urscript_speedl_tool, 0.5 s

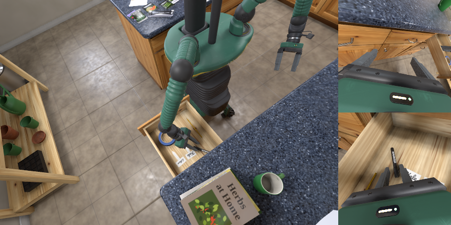R 35 961 232, 60 76 -23, -35 -1 -94, 32. L 587 827 645, -15 67 -72, -94 -32 -10, 110. Base. Camera 1006, -12 89 43, 99 13 0

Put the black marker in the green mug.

speedl(in_tool([-0.019, 0.001, 0.044, 0.01, -0.01, 0.02]), a=5) # right
rq_move(181) # right
speedl(in_tool([0.000, 0.000, 0.000, 0.00, 0.00, 0.00]), a=5) # left
rq_move(0) # left
set_base([0.000, 0.000, 0.000])
